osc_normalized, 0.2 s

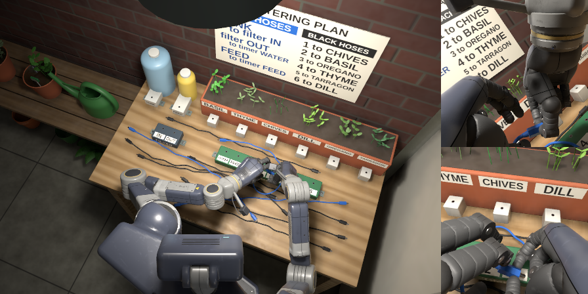R 505 82 969, -20 48 -85, 98 10 -18, 2, tips 17 34 106, 18 57 108, 7 45 63, -10 42 56, -22 41 51. L 485 105 1013, 59 -18 -79, -78 13 -61, 28, tips 15 -25 124, 24 -68 125, 6 -69 125, -10 -41 66, -22 -39 59. Base. Camera -24 -114 2372, 33 27 -91, 61 -79 -2

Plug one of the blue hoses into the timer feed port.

[0.000, 0.000, 0.000, 0.000, 0.000, 0.000, 1.00, 0.000, 0.000, 0.000, 0.000, 0.000, 0.000, 0.000, 0.000, 0.000, 0.000, 0.000, 0.000, 0.000, 0.000, 0.000, 0.019, -0.009, -0.018, -0.020, 0.039, 0.015, 0.43, -0.001, -0.006, 0.000, 0.000, 0.000, 0.000, 0.000, 0.000, 0.000, 0.000, 0.000, 0.000, 0.000, 0.000, 0.000, 0.000, 0.000, 0.000]
